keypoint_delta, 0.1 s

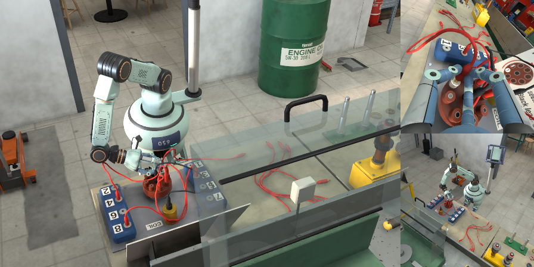R -198 1139 1288, 93 36 4, 4 0 -100, 9, tips 0 -20 147, 7 7 144, -5 6 142. Base. Camera 1280, -2 60 80, 100 3 0

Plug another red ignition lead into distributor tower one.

R495504499500502492500502510t500518492i490491493m505494496 B500500500
